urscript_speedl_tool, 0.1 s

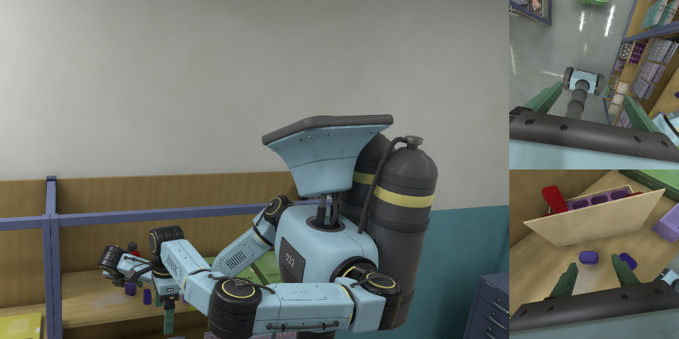R -351 907 1471, 13 76 64, 98 -2 -18, 62. L -164 729 1042, 0 100 0, -37 0 93, 110. Camera 2014, 3 30 95, 100 -9 0

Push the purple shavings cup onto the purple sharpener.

speedl(in_tool([-0.004, 0.072, -0.020, 0.45, -0.18, -0.53]), a=5) # right
rq_move(111) # right
speedl(in_tool([0.000, 0.000, 0.000, 0.00, 0.00, 0.00]), a=5) # left
rq_move(0) # left
